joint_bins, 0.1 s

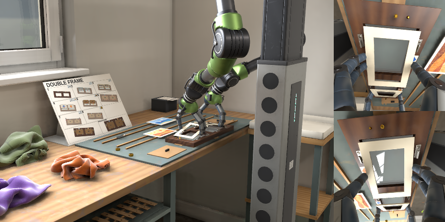R joints -45 -31 98 -36 -35 -107, 246 -81 56, 0 20 -98, -100 -1 0, 96, tips 0 -57 145, 12 56 147, -12 56 147. L joints -39 -33 98 -32 -30 -114, 246 92 57, 0 -23 -97, 100 -1 0, 96, tips 0 57 145, 12 -56 146, -12 -56 146. Torso joints 825. Base. Camera -673 1575 508, 57 -80 -21, -82 -58 0

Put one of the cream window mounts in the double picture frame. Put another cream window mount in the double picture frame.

128 128 127 127 129 129 164 128 128 128 128 128 128 128 128 128 128 128 126 127 129 129 164 128 128 128 128 128 128 128 128 128 128 128 128 128
